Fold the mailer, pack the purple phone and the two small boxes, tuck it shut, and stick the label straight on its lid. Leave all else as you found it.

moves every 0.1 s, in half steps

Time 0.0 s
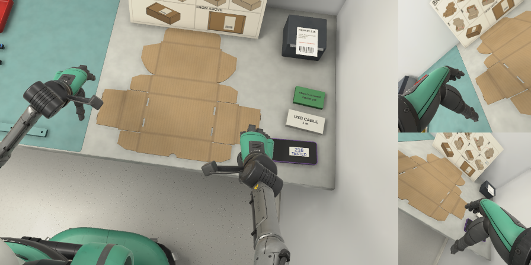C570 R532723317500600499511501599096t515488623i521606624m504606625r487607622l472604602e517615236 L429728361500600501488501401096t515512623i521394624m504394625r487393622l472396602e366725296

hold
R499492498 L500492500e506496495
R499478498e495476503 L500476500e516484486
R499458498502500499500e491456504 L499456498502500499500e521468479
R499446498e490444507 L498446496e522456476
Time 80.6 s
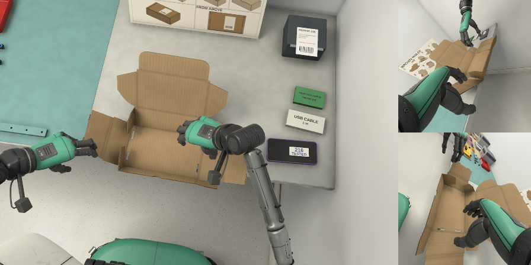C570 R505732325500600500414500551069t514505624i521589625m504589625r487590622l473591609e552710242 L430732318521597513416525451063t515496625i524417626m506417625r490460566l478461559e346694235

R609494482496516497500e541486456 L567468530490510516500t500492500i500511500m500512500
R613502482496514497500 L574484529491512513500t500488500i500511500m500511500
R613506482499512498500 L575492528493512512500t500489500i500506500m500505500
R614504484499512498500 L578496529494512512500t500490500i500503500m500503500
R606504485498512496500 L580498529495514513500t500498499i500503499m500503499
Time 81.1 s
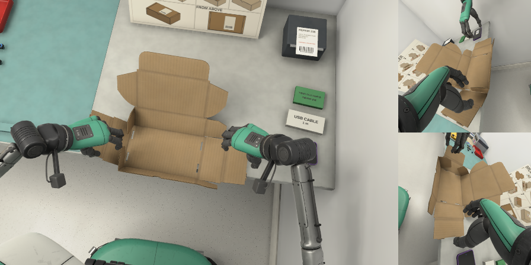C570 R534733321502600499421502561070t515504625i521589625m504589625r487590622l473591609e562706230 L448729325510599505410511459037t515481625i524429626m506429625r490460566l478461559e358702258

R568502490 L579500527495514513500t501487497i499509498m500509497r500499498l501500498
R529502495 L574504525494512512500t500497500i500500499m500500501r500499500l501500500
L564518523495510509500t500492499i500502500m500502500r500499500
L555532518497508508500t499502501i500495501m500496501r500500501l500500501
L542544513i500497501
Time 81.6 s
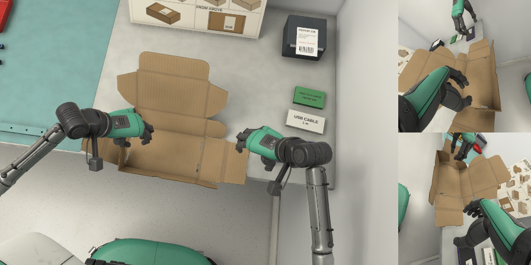C570 R540733320503600498422504563070t515504625i521589625m504589625r487590622l473591609e565704228 L464733331500600500405500467028t515475624i523431625m506432625r490460566l479461559e376706274

L530552508499502503500
L517558503
L512558501
L510558502
L510556502
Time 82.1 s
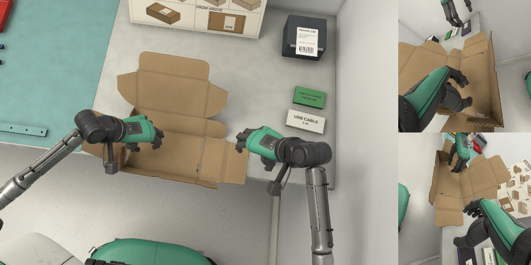C570 R540733320503600498422504563070t515504625i521589625m504589625r487590622l473591609e565704228 L468746332499600499405499468031t515476624i523430625m506430625r490460566l479461560e381709273

L507548501
L503536501
L500526500
L499520498
L496520497
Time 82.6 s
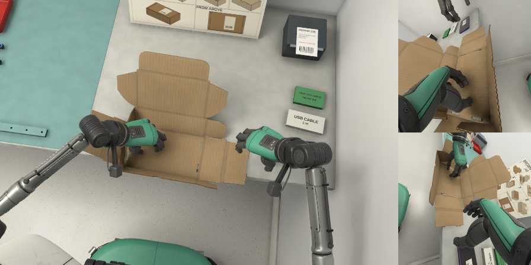C570 R540733319503600498422504563070t515504625i521589625m504589625r487590622l473591609e565704228 L470753332500600500405500468031t515477624i523431625m506430625r490460566l479461560e383710272

hold
L497520499t500500501m500499501
Li501498501
Lt500500501
Li501497501m500498501
hold
R501500506
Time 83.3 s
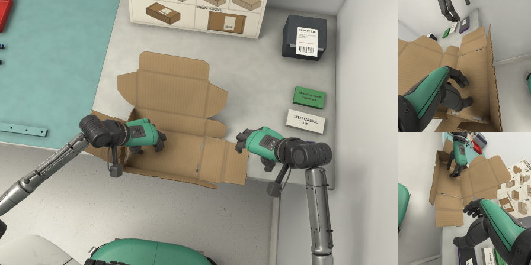C570 R540733319503600498422504563070t515504625i521589625m504589625r487590622l473591609e565704228 L470753332500600500405500468031t515476625i524431625m506430625r490460566l479461560e383710272

Li500496500
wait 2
Lm500497500
Lm500497501
Rt505502501i500504500m500501501 Lt499501500
Rt531520499i501515497m500511501r500504500
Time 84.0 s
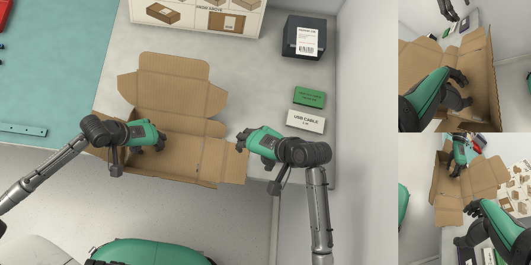C570 R540733320503600498422504563070t516505625i521590625m504590625r487590622l473591609e565704228 L470753332499600500405500468032t515476624i524429625m506429625r490460566l479461560e383710272

Rt552545486i503534488m500531498r499519498l498504498 Li500499501
Rt548566468i505543478m501545489r498533492l493518491
Rt515573455i504532480m501543481r496545478l489530480
Rt487557463m501530480r497533480l490526479
Rt482532478i501508492m500515488l495513488
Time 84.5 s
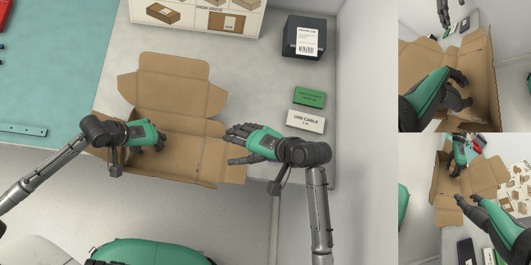C570 R540733320503600498422504563034t569593581i526638603m504646608r483640603l462617592e565704228 L470753332500600500405500468032t515477624i524429625m506430625r490460566l479461560e383710272

Rt489511493i501503497m500504497
R501502502t494498505i501494506m500481514r500493506l499500500
Rt494488514i502485513m500424519r503445522l502476514 Li501499501
Rt487482518i502474518m501395481r506403497l511434510
Rt477481514m501420446r506411453l516422475
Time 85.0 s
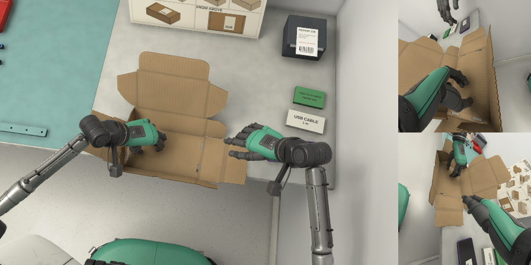C570 R540733320503600498422504563002t553595585i528630610m504595626r485605620l463604600e565704228 L470753332501600500405501468033t515477624i524430626m506429625r490460566l479461560e383710272

Rt482487508m501468448r504455442l511449453
Rt490495500i500493503l507485460 Lt499499500
Rt497497500m500500493l503500484 Li500498500
Rt500497501m500501495r500501495l501501495
R503512521t500498501i500499501
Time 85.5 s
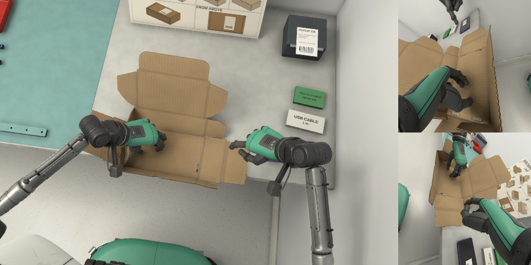C570 R540733320503600498422504563000t532579594i529610621m505540566r490537561l478537556e565704228 L470753332501600500405501468033t515477624i524430626m506429625r490460566l479461560e383710272

R509530551497496499500t500499500
R514546577497492499500r500500499l500500499
R517552587498490496500 Lm501499500
R513556584498490496500
R506558579498492496500 Lm501500500
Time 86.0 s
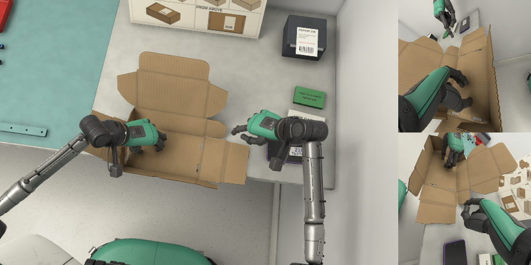C570 R543743336505600496418506558000t532578594i529610621m505540564r490537559l478538554e560703245 L470753332500600500405500468033t515477624i524430625m507429625r490460566l479461560e383710272

R485556562499494498500
R455546541 Lm500500501
R447524510
R470496479502504499500 Lt499499500
R488476457502510499500
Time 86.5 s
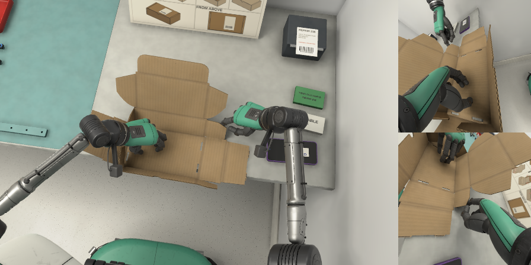C570 R535751343506600496417507556000t532578594i528610622m505540564r490537559l478538554e554704251 L470753332500600500405500468033t515477624i524430625m507429625r490460566l479461560e383710272

R488470446500520500500 Lt499498500m499500500
R472472447500526500500e509522436
R458474453500528500500
R446480461501528502500 Li501498500
R436488468502530504500
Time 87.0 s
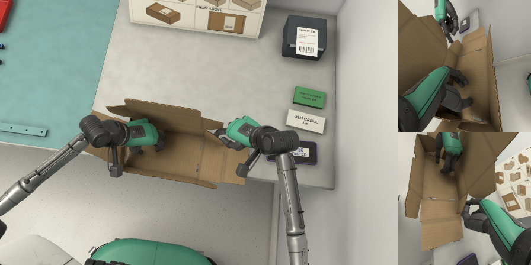C570 R529744331505600496429507570000t532578594i528609622m505540564r490537559l478538554e556709236 L470753332500600500405500468033t515477624i524430625m506429625r490460566l479461560e383710272

R432498477503532505500i502501499 Lm500501501
R426508489504534505500
R422522499504532505500i503501499
R423532510505530502500i503501500 Lm500497501
R439542520507528501500i502501500 Lt501497501i500498501m500497501
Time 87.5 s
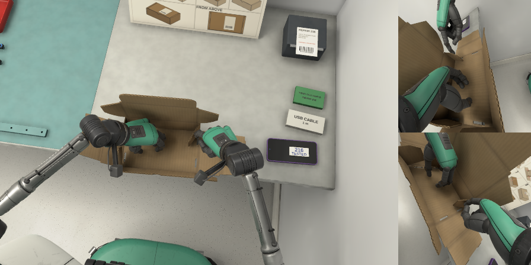C570 R511747328500600499455501589000t532578594i529609621m505540564r490537559l478538554e547716229 L470753332500600501405500468031t513477624i524429625m506431625r490460566l479461560e383710272

R455546526507526501500i501501500 Lm500497501
R472538524505520502500 Lt502498501
R487522515i500502499 Lt502499500
R504500503500498500500 Lt503499500m501498501
R521482492496488497500 Li500499500
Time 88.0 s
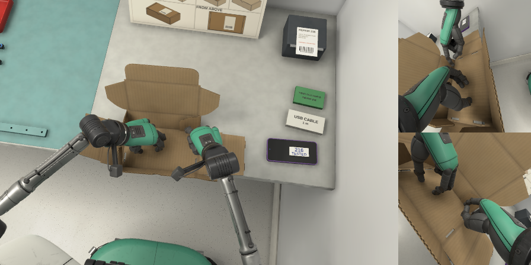C570 R504753331499600503467497594000t532578594i530610621m505540564r490537559l478538554e540719229 L469753332500600500405500468031t513476625i524429626m506430625r490460566l479461560e383710272

R532468487495482498500i499501500
R534464484494478496500 Lm500497500
R542466487494476496500 Lt504499499i499500500
R556466498494474496500
R569466505495472498500i500499500 Lm500498501
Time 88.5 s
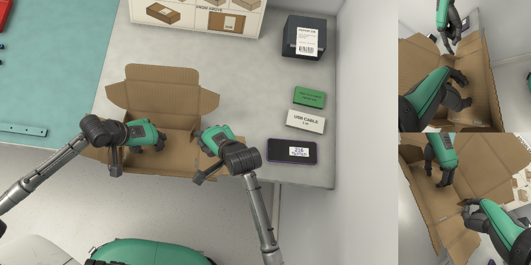C570 R514745328502600499450502587000t532578594i529611621m505540564r490537559l478538554e551714231 L470753332500600501405500468033t514477624i524430625m506429625r490460566l479461560e383710272

R574466507493470499500
R567476484497478499500e536478492 Lt502497500i500501500m500501500
R554492446504490503500e529490435 Lt501492499i500503500m500503499r500500498l500500498
R540510412508500507500 Lt501487498i499505499m500505499r500500497
R535516401509504509500 Lt501486497r500500497l501500497
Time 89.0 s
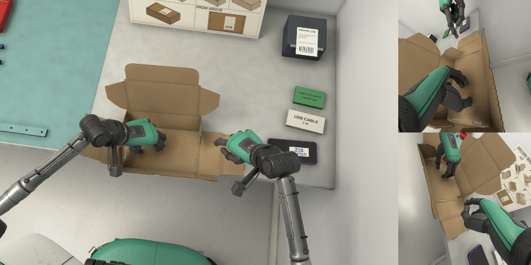C570 R529741319500600500438500579000t532578594i529610621m505540564r490537559l478538554e560709221 L470753332500600500405500468028t515474624i524430625m506432624r490460564l479461558e383710272

R529524402511504508500 Lt501490498i500506499m500503499r500500497
R521532404511502508500 Lt500500501i500503500m500501500r500500497l501499497
R506542406508498507500e471482383 Lt499512503i501497502m500495502r500500502l500500502
R493550410507496506500 Li501496502m500495502l500500502
R473550433505496506500 Lt499514502r500501503
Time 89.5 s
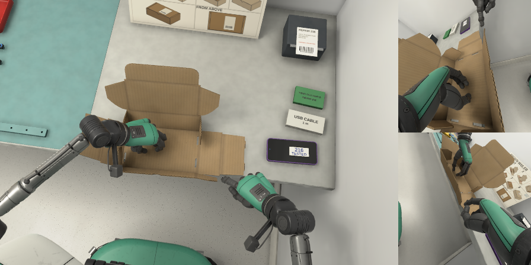C570 R533747297494599508440490579000t532578594i529610621m505540564r490537559l478538554e555704191 L470753332501600500405502468020t516468623i523432625m506433625r490460563l479461557e383710272

R449542467504496505500 Lt499512502i501496501m500496501r500500502l500500502
R451520503 Lt499512502i501496501
R480498527497500499500 Lt499512502i501496501r500499501
R504478542494504496500
R504468547488510493500 Lt498512501i501496501
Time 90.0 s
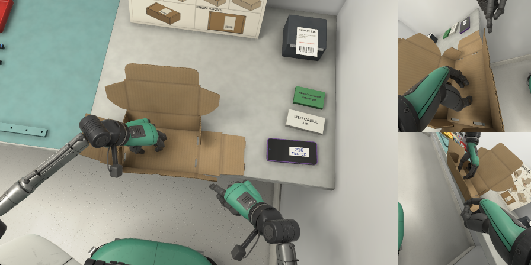C570 R526753294492599510439487578000t532578594i529610621m505540564r490537559l478538554e553706190 L470753332501600500405501468029t516474624i524431625m506430625r490460566l479461559e383710272

R491462546484514490500 Li501495501
R478460546482516486500 Lt498510501
R462464540482516486500e494528580
R449468533481516489500e483530581
R440474522481516489500 Lt499506501
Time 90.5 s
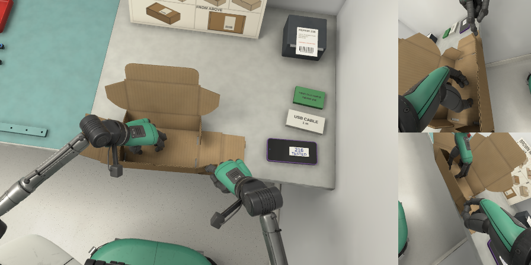C570 R520743304503600495449506586000t532578594i529607622m505540564r490537559l478538554e553712209 L470753332500600500405500468035t515480625i524431625m506429625r490460566l479461559e383710272

R434480511480516490500i500503499 Lt499504501i501494501
R432488497480516490500 Lm501498500
R431496486480516492500 Lt500501500
R438506476483512492500i502507498 Lt501499500
R451518468i501507498 Lt501498500i501496500m500501500
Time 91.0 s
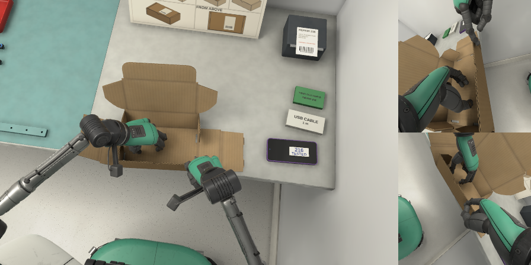C570 R504740302510597478462524589000t532578594i528608622m505540564r490537559l478538554e546717222 L470753332500600500405500468039t513482625i524429626m507427625r490460566l479461559e383710272

R472520469i501503499 Lt502498500m499502500
R489512481i500501500 Lt502497500
R511498508501498502500i500498500 Lt502497500i500498500m499502500
R534484535506496504500 Lt503496500m500502500
R555480542510492506500i500499500 Lt503495500i500499501m500502500
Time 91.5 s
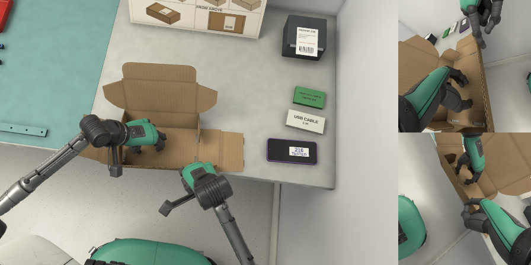C570 R503741300510597478461524589000t532578594i529609621m505540564r490537559l478538554e546717220 L470753332500600501405500468038t513481625i524427625m506429625r490460566l479461559e383710272

R566482526514488507500 Lt503494500i500500501
R567488510517486508500 Lt503493499
R568490503518486509500e531480448 Lt504492499i500501500
R553492504514490507500i498502500 Lt504492499m500499500
R529496504i499501500 Lt504493499i500501500
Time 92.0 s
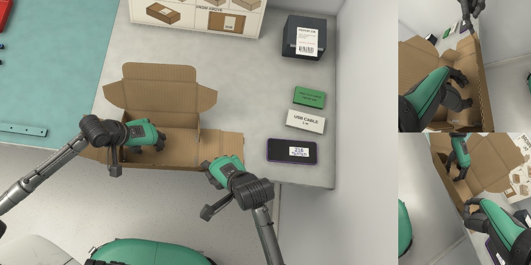C570 R519738304505600492451509587000t532578594i529610621m505540564r490537559l478538554e554713212 L470753332500600500405500468035t514479624i524428626m506430625r490460566l479461559e383710272

R508500503 Lt504492499
Ri501500500 Li500502500
hold
Li500503500
Lt501496500
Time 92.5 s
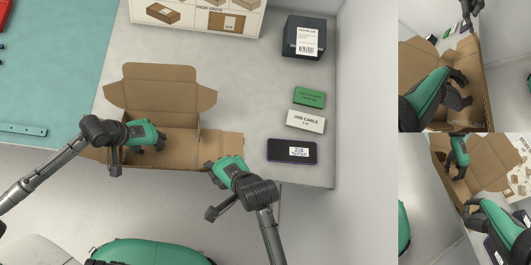C570 R520738304505600493451509587000t532578594i529610621m505540564r490537559l478538554e554712211 L470753332501600500405501468030t517475624i524428625m506430625r490460566l479461559e383710272

hold
R498502501 Lt500498500
Lt499500500
Li499503500
Lt499501500
Lt499502501
R507500501 Lt499505501i500500501m500496501
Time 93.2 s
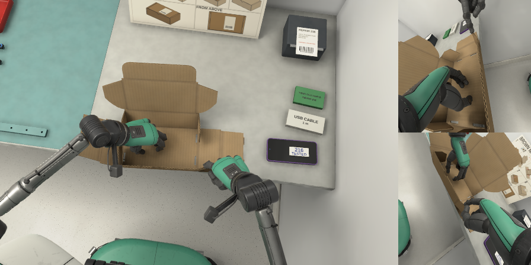C570 R519738304505600493451509587000t532578594i529610621m505540564r490537559l478538554e554712211 L470753332501600500405501468029t516473624i523429625m506430625r490460566l479461559e383710272

R541496503 L494512496t499512501i500493501m500490501
R576496511498498501500 L494504496t498521500i500485500m500484500
R580502537498492501500 L495496498t499526499i501480499m500481499
R561512568497486499500 L500490500i501480499m500483499
R539518592497482499500 L501488502500502500500t500503500i500491499m500492499
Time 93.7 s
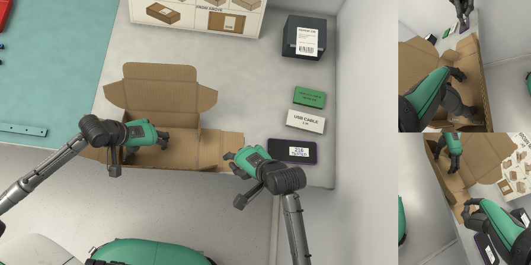C570 R534740313505599491445510583000t532578594i529610621m505540564r490537559l478538554e559709216 L469752332500600500405500468077t515500624i524408625m506407625r490460566l479461559e382710272

R528520602496480497500 L499494503t500495500i500501500m500502500
R520522603498480496500 L499500503500504500500t500494501i500505501m500506501
R518524602498480496500 L499502503
R515528592499482498500 L501502502500504500500
R514530580499484498500 Li500501500
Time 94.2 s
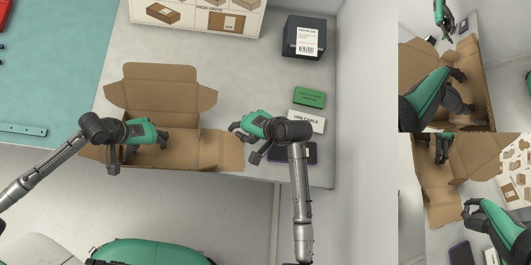C570 R539745335509599490433513573000t532578594i529610621m505540564r490537559l478538554e558706242 L469752332500600500405500470067t515494625i524412626m506412625r490460566l479461559e382710273

R509534551499488498500 L500500500500504500500
R502534523 L500500500
R500534504
R499532498 L500500500
R498520492
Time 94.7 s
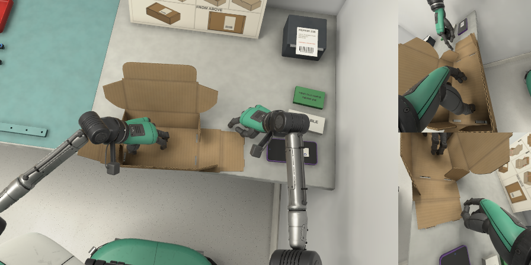C570 R540754342510599490429514569000t532578594i529610621m505540564r490537559l478538554e554705249 L469752332500600500404500472066t515494625i524413626m506412625r490460566l479461559e383710273

R499508483
R497500470502506499500
R496500460500510500500e505516454
R495500456500512500500
R493496457500512500500i500499500
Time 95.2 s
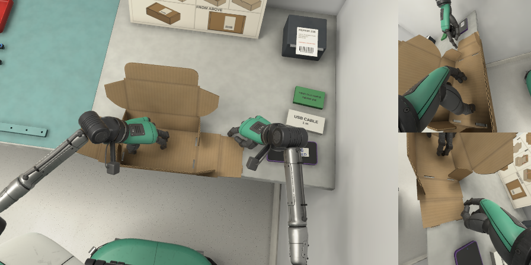C570 R539754334509599490434514574000t532578594i529610621m505540564r490537559l478538554e555708241 L469752333500600500404500472066t515494625i524413626m506412625r490460566l479461559e383709273

R494480459503508501500 L499508498
R493464457504504505500 L500516500
R492464442508500507500 L499522498
R489476426509500509500 L499526498
R487486416510500511500 L496526497
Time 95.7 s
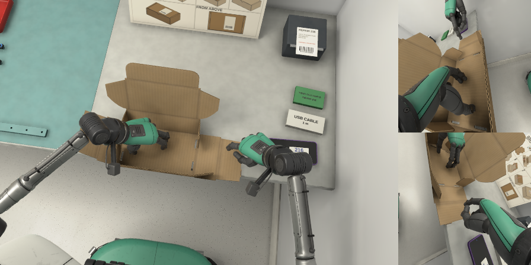C570 R537747321505600495436507576000t532578594i529609621m505540564r490537559l478538554e559709225 L470753333501600501404501472066t515494625i524413626m506414625r490460566l479461559e383710273

R486490420510498511500
R492494451 Lt501499500m500498501
R499498483 Lm500497501
hold
Lt501498500i500498500
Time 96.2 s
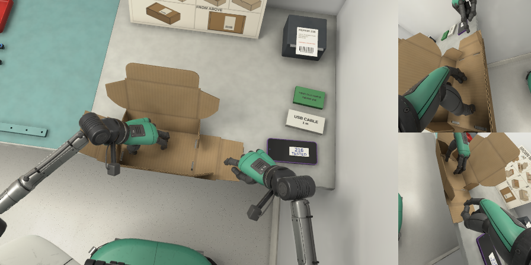C570 R536746310500600500435500576000t532578594i529609621m505540564r490537559l478538554e560708212 L470753333501600501404501472066t515495624i524413626m506414625r490460566l479461559e383710273

R501502502500500500500 Lm500496501
R501500502 Lt501498500
hold
R492504488504502503500 Lm500496501
R477510460509506509500
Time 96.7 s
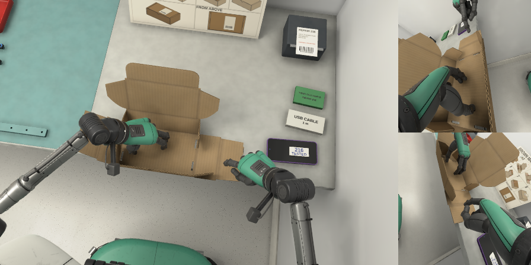C570 R535746308499600502436498577000t532578594i529609621m505540564r490537559l478538554e560708210 L470753333501600501404501472066t515494624i524413625m506414625r490460566l479461559e383710273

R467518436512504512500e464504404
R471526425512500512500 L496526497m500495502
R466530443511496508500 Lt501498501
R451528472505496506500 Li500498499
R453516504 Lt502498501
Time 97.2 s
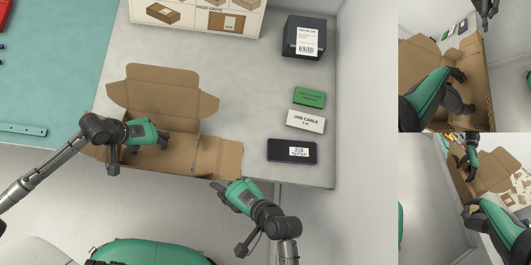C570 R524752295491599511436486576000t532578594i529609621m505540564r490537559l478538554e551708191 L470753333501600501404501472066t515494624i524412625m506414625r490460566l479461559e383710273

R478504524497500499500 Li500501500
R497490537494504496500 Lt502497501m500494502
R502482546489510492500
R491476551486514489500 Lm499493501
R477474551482516486500
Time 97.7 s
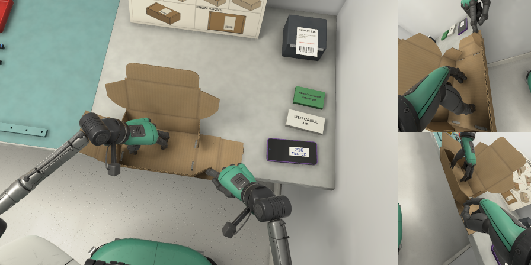C570 R522748304498600503441496581000t532578594i529608622m505540564r490537559l478538554e552711202 L470753333500600501404500472066t515494625i524413625m506414625r490460566l479461559e383710273

R464472546482516486500i499501500 Lt501498500i500502500m500499500
R450474539481516489500 Lt501494500i500504500m500503500r500500498l500500499
R440478524481516489500i500503499e466524574 Lt501489500i500507500m500505500r500500497l501500497
R434482509481516489500 Li500506500
R432484492480516490500 Lt501490500i500504500m500503500r500500497l501500497
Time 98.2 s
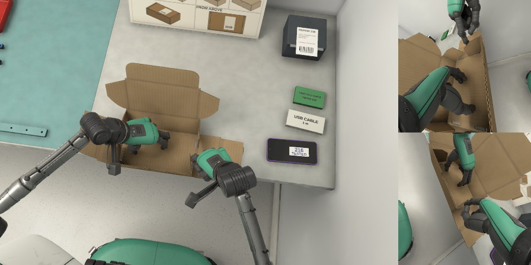C570 R511743310507599488452514587000t532578594i528609622m505540564r490537559l478538554e547717220 L470753333500600501404500472065t515495625i524414625m507415625r490460563l479461557e383710273

R435488480480516490500 Lt500492500i500503500m500502500r500500497
R443496467483512492500i501502499 Lt500495500i500501501m500500501l500500498
R455506457491506495500 Lt500496500r499499498l500499498
R471512463 Lt500497500i500500501m500499501l500499499
R488508479 Lt500498500r500499501l500500501
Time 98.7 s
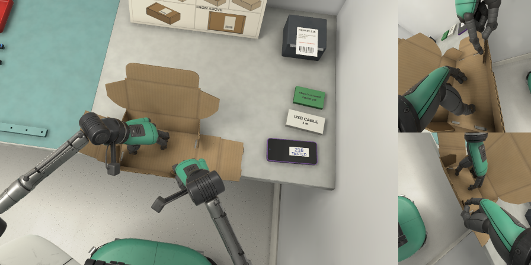C570 R497742300511597477461525588000t532578594i528612620m505540564r490537559l478538554e541719223 L470753333501600501404501472065t515495624i524414626m507415625r490459560l479460554e383710273

R510500511501498502500i501499500 Lm500499500r500500502l500500502
R535492541504494503500 Lt500499500r500500503l500500502
R556488549509492505500i501498501 Li500499499m500498500l500500502
R565488534515488508500i500499501 Lr500500502
R569492514516486510500 L496526497i500499500l501501501
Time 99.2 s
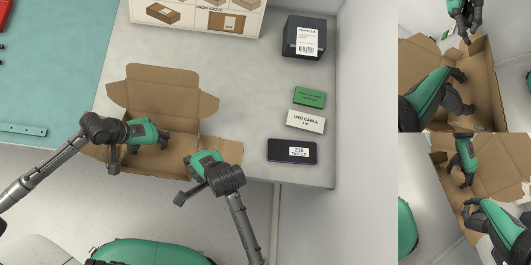C570 R506741307509598483456519588000t532578594i529610621m505540564r490537559l478538554e545718223 L470753333501600500404501472065t515495624i524414625m507415624r490459563l478460557e383710273

R567492506518486509500 Ll501501501
R553494504514490507500 Lr500500501
R527498505 Ll500500501
hold
hold
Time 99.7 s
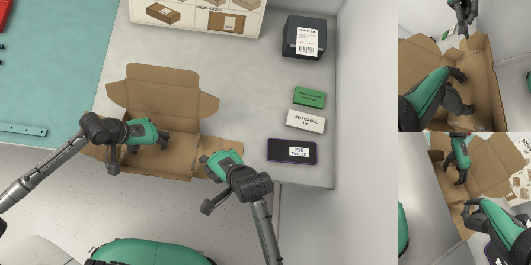C570 R516739308505600493449508585000t532578594i529610621m505540564r490537559l478538554e551715216 L470753333501600501404501472065t515495624i524414625m507415624r490459564l479461558e383710273

hold
hold
R518492520505486506500
R534484539510472513500
R547478553514466516500e520488533
